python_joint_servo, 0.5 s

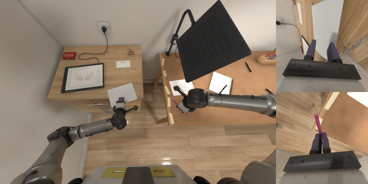R joints 91 63 -120 135 69 -69 36, 337 -271 206, 0 0 -100, 64 -77 0, 7. L joints 21 34 -71 126 -24 -86 -13, 397 113 136, 83 4 -56, -56 -1 -83, 36. Torso joints 408. Base. Camera 216 -1 781, 36 0 -93, -1 -100 0
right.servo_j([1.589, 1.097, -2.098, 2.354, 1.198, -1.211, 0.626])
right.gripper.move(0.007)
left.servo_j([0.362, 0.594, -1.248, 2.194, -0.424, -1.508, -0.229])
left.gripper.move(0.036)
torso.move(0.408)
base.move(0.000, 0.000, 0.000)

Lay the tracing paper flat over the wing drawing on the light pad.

right.servo_j([1.588, 1.095, -2.098, 2.353, 1.198, -1.210, 0.627])
right.gripper.move(0.000)
left.servo_j([0.272, 0.440, -1.279, 2.073, -0.668, -1.695, -0.091])
left.gripper.move(0.040)
